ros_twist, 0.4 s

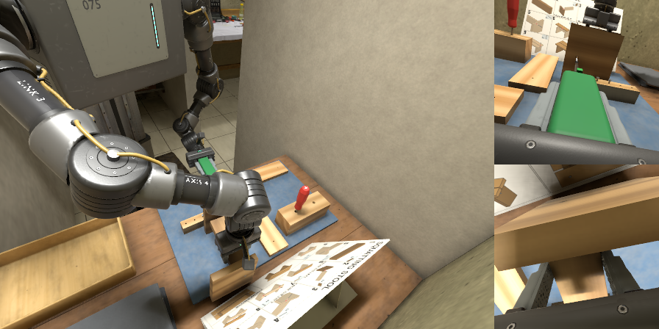R 551 -75 91, -3 1 -100, -43 -90 0, 55. L 265 124 83, 90 -43 -1, -43 -90 0, 42. Base. Camera 712 -336 723, -38 63 -68, 81 58 9

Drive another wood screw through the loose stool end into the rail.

right_twist: {linear: {x: 0.043, y: 0.089, z: -0.006}, angular: {x: 0.00, y: 0.00, z: 0.00}}
right_gripper: {position: 0.045}
left_twist: {linear: {x: 0.001, y: 0.000, z: -0.002}, angular: {x: -0.02, y: -0.02, z: 0.00}}
left_gripper: {position: 0.032}
cmd_vel: {linear: {x: 0.000, y: 0.000}, angular: {z: 0.000}}
